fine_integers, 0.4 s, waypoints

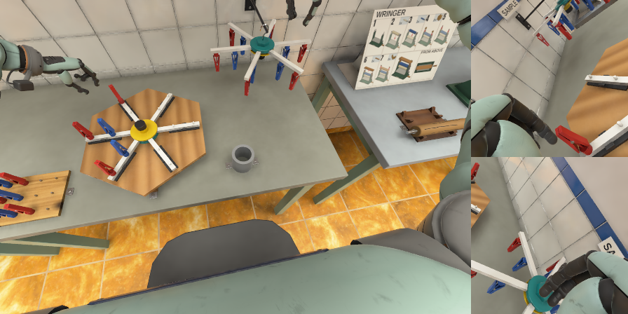R 581 -266 352, 0 0 -100, 82 57 0, 26, tips 13 20 105, 18 59 105, 3 59 105. L 626 315 191, 7 -9 -99, -64 76 -12, 12, tips 13 -22 104, 13 -57 105, 5 -36 60. Base. Camera 109 -14 587, 46 -10 -88, -19 -98 2
58069,-26601,35172,14589,27809,19,2607,1267,2004,10469,1770,5869,10503,312,5874,10549,62576,31497,19074,-10666,29123,-1704,1227,1287,-2186,10410,1267,-5731,10530,547,-3616,6038,0,0,0

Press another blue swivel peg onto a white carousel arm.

58018,-26493,35214,14586,27793,1,2592,1290,2041,10474,1768,5876,10501,315,5881,10546,56169,39009,18403,-13935,27756,-1246,1259,1298,-2175,10413,1312,-5649,10494,547,-3620,6200,-2,1,-2
